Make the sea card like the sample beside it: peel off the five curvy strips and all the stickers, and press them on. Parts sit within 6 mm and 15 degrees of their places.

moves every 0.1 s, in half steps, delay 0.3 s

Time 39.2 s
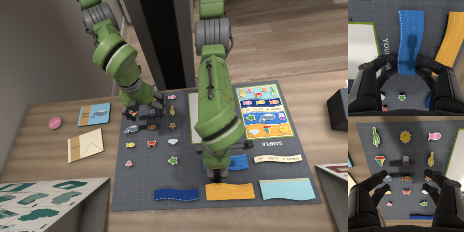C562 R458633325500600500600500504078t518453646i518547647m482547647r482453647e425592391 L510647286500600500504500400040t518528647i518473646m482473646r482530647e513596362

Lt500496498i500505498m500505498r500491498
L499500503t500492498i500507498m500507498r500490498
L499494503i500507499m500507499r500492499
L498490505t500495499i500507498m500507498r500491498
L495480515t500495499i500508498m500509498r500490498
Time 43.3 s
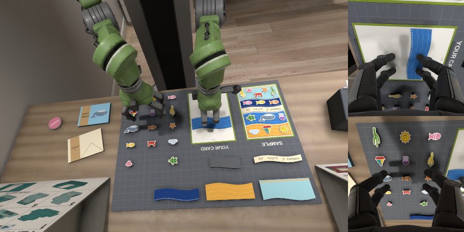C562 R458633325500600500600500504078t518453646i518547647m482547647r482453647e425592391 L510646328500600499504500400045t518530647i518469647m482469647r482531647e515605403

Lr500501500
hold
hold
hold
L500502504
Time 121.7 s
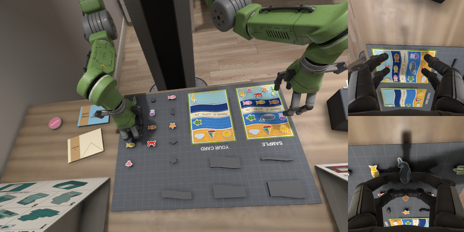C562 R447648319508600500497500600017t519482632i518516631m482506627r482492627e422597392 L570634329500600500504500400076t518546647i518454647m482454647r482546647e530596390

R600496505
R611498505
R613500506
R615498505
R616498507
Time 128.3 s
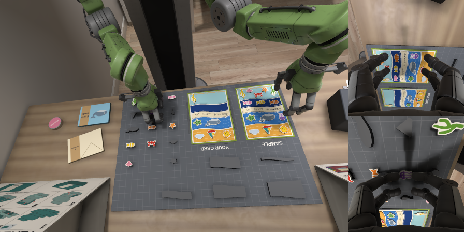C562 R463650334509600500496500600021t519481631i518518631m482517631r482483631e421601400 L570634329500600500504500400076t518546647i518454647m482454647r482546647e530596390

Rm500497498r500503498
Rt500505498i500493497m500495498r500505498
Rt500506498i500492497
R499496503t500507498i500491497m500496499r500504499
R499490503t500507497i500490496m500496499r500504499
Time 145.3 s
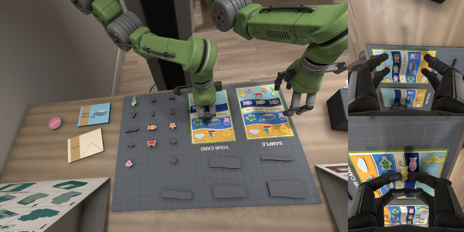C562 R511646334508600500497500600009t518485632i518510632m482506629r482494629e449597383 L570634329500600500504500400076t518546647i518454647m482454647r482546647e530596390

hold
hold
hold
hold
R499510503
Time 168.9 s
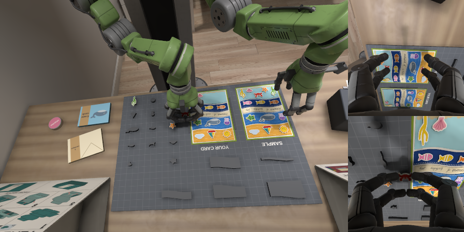C562 R494645327500599487600501503023t519479631i518518632m482508627r482492627e441605387 L570634329500600500504500400076t518546647i518454647m482454647r482546647e530597390

R542506537r500499500
R528504525
R513502514
hold
Ri500489494m500499499r500501499
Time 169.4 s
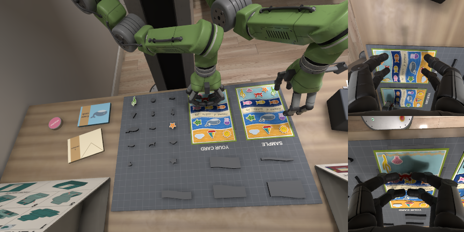C562 R509647340500599488600501503023t519480631i518518632m482509627r482491627e447604389 L570634329500600500504500400076t518546647i518454647m482454647r482546647e530597390

hold
Rm500499500r500501500
hold
R498504501
R501514502500498500500
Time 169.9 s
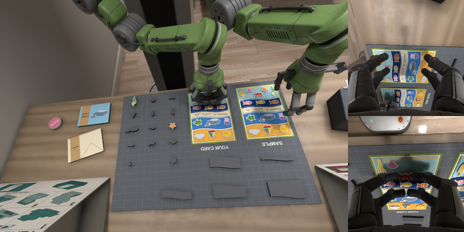C562 R510647341500599488600500503023t519480631i518518632m482508627r482491627e447604389 L570634329500600500504500400076t518546647i518454647m482454647r482546647e530597390

R501522502
R499526503
R499518503
R498510501i500490496m500501500r500499500
R496508502t500504499i500495499
R496506502t500500501i500500501m500499500r500501500
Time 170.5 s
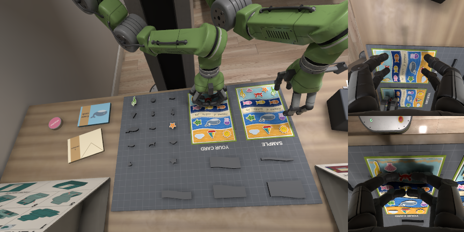C562 R511651341500599488600500504023t519479631i518518631m482508627r482492627e447605389 L570634329500600500504500400076t518546647i518454647m482454647r482546647e530597390

R496504502t500499500i500501500m500501500r500499500
Rt500498500i500502500m500502500r500498500
Rt500497500i500503500m500503500r500497500
Rt500496501i500504501m500503500r500497500
Rt500494502i500508501m500511502r500490502
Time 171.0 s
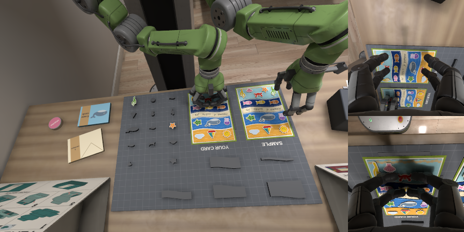C562 R511651341500599488600500504024t519478630i518518630m482509627r482491627e447605389 L570634329500600500504500400076t518546647i518454647m482454647r482546647e530597390

Ri500508501m500511502r500489502
Ri500508501m500509502r500491502
Ri500506501m500505502r500495502
R496496502
R496486502t499498501r500498501
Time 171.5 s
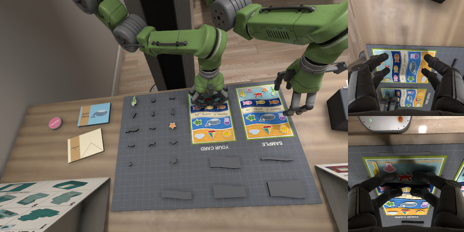C562 R511651341501599488600500504034t519475630i518524630m482519629r482481629e447605389 L570634329500600500504500400076t518546647i518454647m482454647r482546647e530597390

R493474499500490500500t499500501i500500501
R489466494500478500500t500506499i500498500m500498500r500502500
R477472488500462500500t500508499i500492499m500495500r500505500
R471480482500448500500i500489499
R465490478501432502500i500495500r500504500
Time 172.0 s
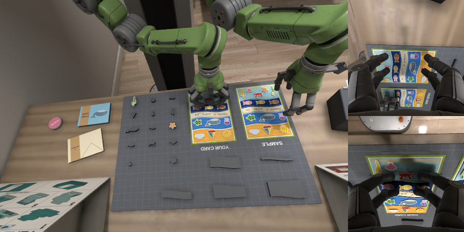C562 R510648340501599488600500509040t518473632i518529631m482523630r482477630e447604389 L570634329500600500504500400076t518546647i518454647m482454647r482546647e530597390

R458496472501422502500t500502500i500495500
R454500469501416502500t500502500
R454500469501414502500t500498500i500499500
R455498471501414502500t500501499i500496499m500496499r500504499
R455498471499412503500t500501500i500499500m500499500r500500501
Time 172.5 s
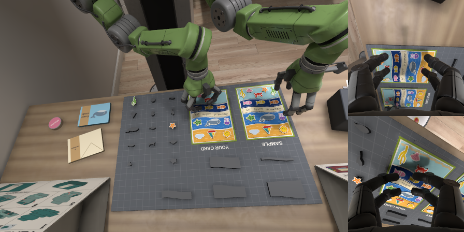C562 R502644334506599491579500561023t518481631i518519631m482518630r482483630e440604388 L570634329500600500504500400076t518546647i518454647m482454647r482546647e530597390

R455500471499414503500i500498499m500498499r500502499
R455500471501414502500t500502501i500500501m500501501r500498501
R460500473501422502500
R466500477501434502500
R474498485500452500500m500501500
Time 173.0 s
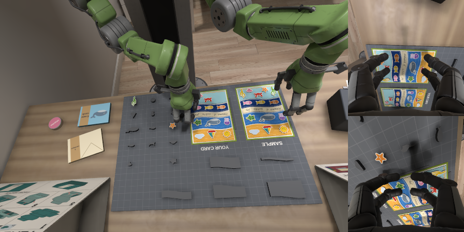C562 R490644326509600498513501599019t518482630i518517630m482516630r482484630e436601384 L570634329500600500504500400076t518546647i518454647m482454647r482546647e530597390

R481498491498466501500
R490500496498482501500
hold
R498498501
hold
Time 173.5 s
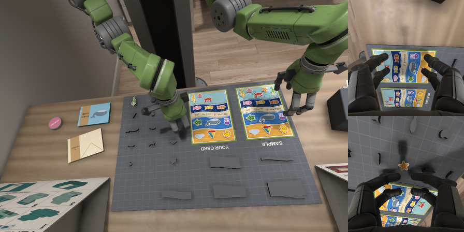C562 R483645322508600503467500594018t518483631i518517631m482517631r482483631e435599382 L570634329500600500504500400076t518546647i518454647m482454647r482546647e530597390

R499500503
R499512503
R499522503
R498524501
R498518501
R498510501
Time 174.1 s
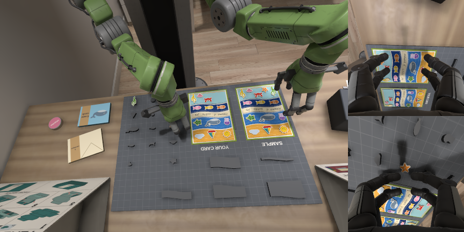C562 R483647322508600503466500594018t518483631i518517631m482517631r482483631e435600382 L570634329500600500504500400076t518546647i518454647m482454647r482546647e530597390

hold
hold
Rt500503500i500497500m500498500r500503500
Rt500505500i500494500m500495500r500505500
Rt500505500r500505500
Rt500501500i500494500m500495500r500505500
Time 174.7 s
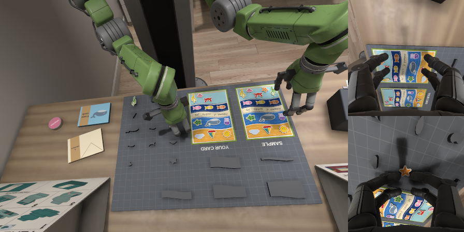C562 R483650321508600503466500594018t518483631i518517631m482517631r482483631e435601382 L570634329500600500504500400076t518546647i518454647m482454647r482546647e530597390

Rt500499499i500499499m500495500r500505500
Rm500495500r500506500
Rm500495500r500506499
Rm500495500r500505500
Rt500502500i500497499m500499499r500502499
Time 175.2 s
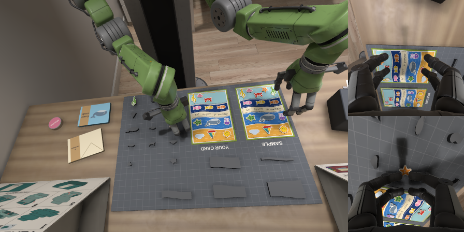C562 R483650321508600503466500594011t518485631i518512631m482510631r482490631e435601382 L570634329500600500504500400076t518546647i518454647m482454647r482546647e530597390

Rt500504498i500494497m500496496r500504496
Rt500506497i500491495m500493494r500507494
Rm500493496
Rt500507497i500490495m500493497r500507497
R499494503
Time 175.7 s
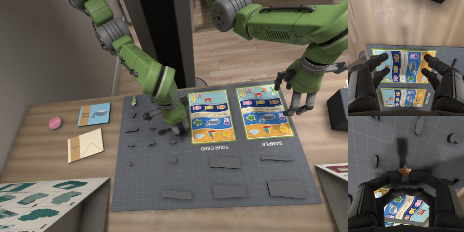C562 R483650321508600503466500594010t518486631i518513631m482507629r482495629e435601382 L570634329500600500504500400076t518546647i518454647m482454647r482546647e530597390

R499488503r500507496
R506482508
R515478515
R531480526
R544486538
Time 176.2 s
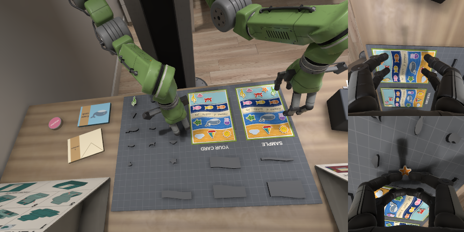C562 R484648322508600503466500594010t518486631i518513631m482506630r482495630e435600382 L570634329500600500504500400076t518546647i518454647m482454647r482546647e530597390

R559492547
R568496554
R573500558
R574500558
R573500558
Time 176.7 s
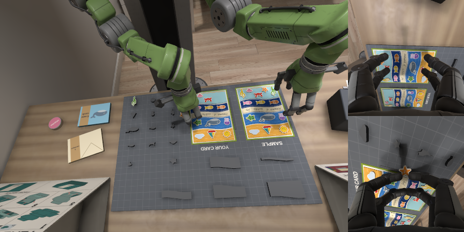C562 R497645332508600503466500594010t518486631i518513631m482506630r482495630e440599384 L570634329500600500504500400076t518546647i518454647m482454647r482546647e530597390

R572500556
R563504551
R554506545
R540506533
R527504523
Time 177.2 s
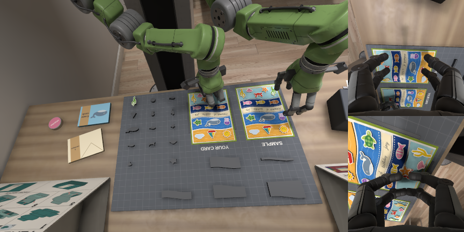C562 R516646346508600503466500594010t518486631i518513631m482506630r482495630e449599387 L570634329500600500504500400076t518546647i518454647m482454647r482546647e530597390

R512500512
R502500506
hold
hold
R496510502
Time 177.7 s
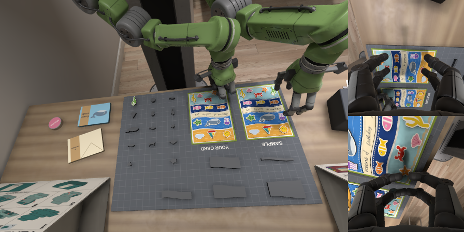C562 R523647351508600503466500594010t518486631i518513631m482506630r482495630e452598388 L570634329500600500504500400076t518546647i518454647m482454647r482546647e530597390

R496520502
R496526502
R498522501
R498512501
R498508501t500505497i500492497m500495497r500505497
R498506501t500502499i500497499m500498499r500502499
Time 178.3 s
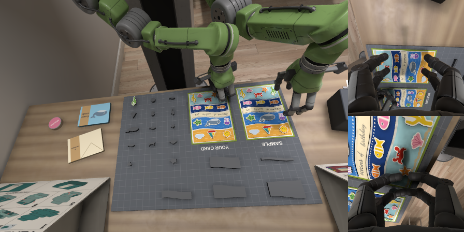C562 R523651351508600503466500594010t518487631i518513631m482506630r482495630e452600388 L570634329500600500504500400076t518546647i518454647m482454647r482546647e530597390

R498504501t500499500i500500501m500501500r500499500
Rt500498500i500501500r500499500
Rt500497501i500502501m500502500r500498500
Rt500497501i500503501m500502500r500498500
Rt500494501i500506501m500507500r500493500
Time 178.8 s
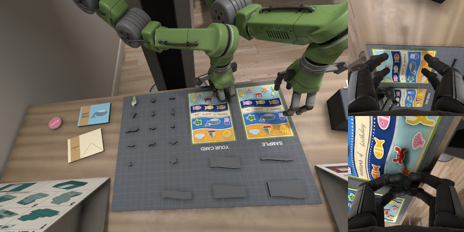C562 R523651351508600503466500594012t518486630i518514630m482508630r482493630e452600388 L570634329500600500504500400076t518546647i518454647m482454647r482546647e530597390

Rt500494501i500506501m500508500r500491500
Rt500494501i500506501
Ri500505501
R497496503t501497501
R497488503t501497501i500504501m500502500r500498500
R487476501500506500500t501499501
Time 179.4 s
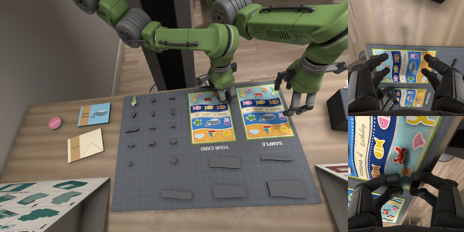C562 R523651351508600503466500594022t518481630i518518630m482516630r482485630e452600388 L570634329500600500504500400076t518546647i518454647m482454647r482546647e530597390

R475464498500516500500t500503500i500498500
R453468496500530500500t500504500i500496500
R431478492499542498500
R409490491499556498500
R393496489500568500500
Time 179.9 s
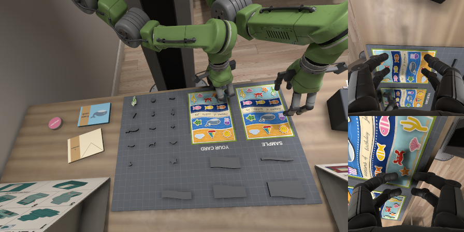C562 R520646350508600502473500596025t519480631i518521631m482518630r482482630e448600389 L570634329500600500504500400076t518546647i518454647m482454647r482546647e530597390

R386500488500572500500
R384500488500574500500
R383500486500574500500
R383500486500574500500
R383502486498576501500
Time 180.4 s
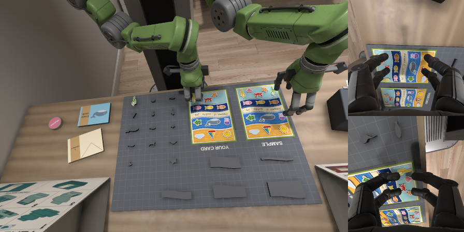C562 R494644347510599496528501596020t519482631i518518631m482518630r482482630e430606398 L570634329500600500504500400076t518546647i518454647m482454647r482546647e530597390

R384502488499576503500
R383502486501574502500
R383500486500574500500
R393502489498570501500
R409502491498560501500
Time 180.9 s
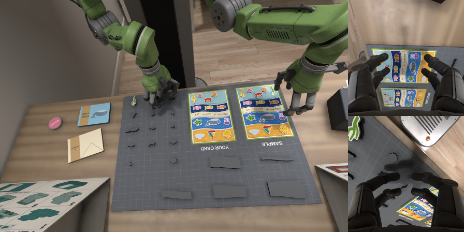C562 R464644344507599490582500558020t519482631i518518631m482518630r482482630e417609409 L570634329500600500504500400076t518546647i518454647m482454647r482546647e530597390

R430502493501546502500
R450502495501532502500
R472500496499518503500
R487500499
hold
